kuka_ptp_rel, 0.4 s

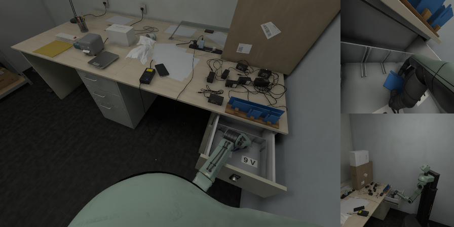R joints 59 15 85 -18 -66 29, 356 -541 11, 0 -2 -100, 7 -100 2, 31, tips 21 21 134, 21 90 136, 8 53 80, -13 50 71. Torso joints 462. Base. Head -18 52. Camera 102 -24 858, 59 -19 -79, -31 -95 0

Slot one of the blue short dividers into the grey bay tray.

PTP_REL {A1 0.05, A2 0.28, A3 3.69, A4 0.52, A5 -3.78, A6 -1.36}
GRIP(16.3)
SET_thumb({thumb_x -1.0, thumb_y 2.9, thumb_z -0.8})
SET_index({index_x 0.1, index_y -3.2, index_z -1.0})
SET_ring({ring_x 0.0, ring_y 0.2, ring_z -1.2})
